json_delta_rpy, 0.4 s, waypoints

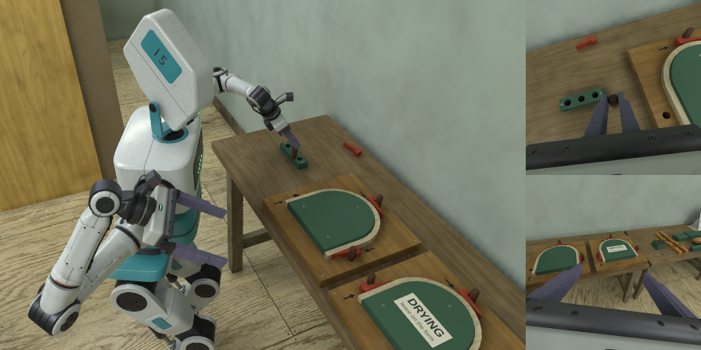R 242 -387 403, 86 11 -50, 8 -99 -8, 128. L 458 334 168, 53 18 -83, 31 -95 -1, 20. Base. Camera 320 -1116 1157, 1 78 -62, 100 1 3

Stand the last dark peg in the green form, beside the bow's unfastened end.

{"right": {"position": {"x": 0.1, "y": -0.1, "z": 0.0}}, "left": {"position": {"x": 9.6, "y": -147.5, "z": -37.2}, "rotation": {"roll": -0.4, "pitch": -0.1, "yaw": -13.6}, "grip": 0.00}}
